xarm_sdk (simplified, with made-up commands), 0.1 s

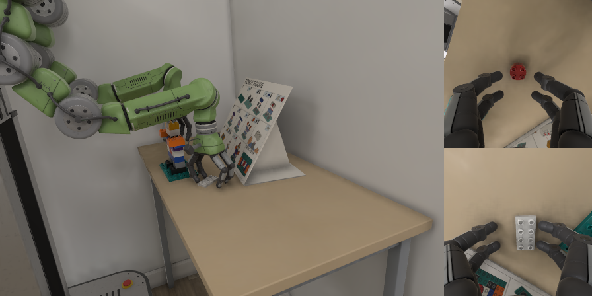R 446 -191 8, 1 0 -100, -54 84 0, 63, tips 18 -40 140, 18 39 139, -18 39 139, -18 -39 140. L 440 174 47, 0 0 -100, 85 53 0, 50, tips 19 33 146, 18 -33 147, -18 -33 146, -18 32 146. Base. Camera 199 -948 363, 34 89 -31, 92 -38 -8
right.set_servo_cartesian([445.6, -190.6, 7.7, -179.8, 0.3, -147.4])
right.set_gripper_position(423)
right.move_thumb(18.5, -39.5, 139.8)
right.move_index(18.4, 39.2, 139.3)
right.move_middle(-18.4, 38.9, 139.4)
right.move_ring(-18.4, -38.6, 139.6)
left.set_servo_cartesian([440.2, 174.1, 46.7, 179.8, -0.1, 121.9])
left.set_gripper_position(340)
left.move_thumb(18.8, 33.3, 146.4)
left.move_index(18.4, -33.1, 146.8)
left.move_middle(-18.4, -32.8, 146.4)
left.move_ring(-18.4, 32.5, 146.5)
base.move(0.0, 0.0, 0.0)

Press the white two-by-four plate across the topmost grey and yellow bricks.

right.set_servo_cartesian([444.3, -190.3, -1.9, -180.0, 0.1, -147.3])
right.set_gripper_position(353)
right.move_thumb(18.4, -34.7, 133.4)
right.move_index(18.4, 33.2, 132.2)
right.move_middle(-18.4, 34.5, 133.2)
right.move_ring(-18.4, -34.3, 133.4)
left.set_servo_cartesian([440.6, 173.9, 46.5, 179.8, -0.2, 121.9])
left.set_gripper_position(342)
left.move_thumb(18.8, 33.7, 145.9)
left.move_index(18.4, -32.5, 147.0)
left.move_middle(-18.4, -32.6, 146.5)
left.move_ring(-18.4, 32.7, 146.5)
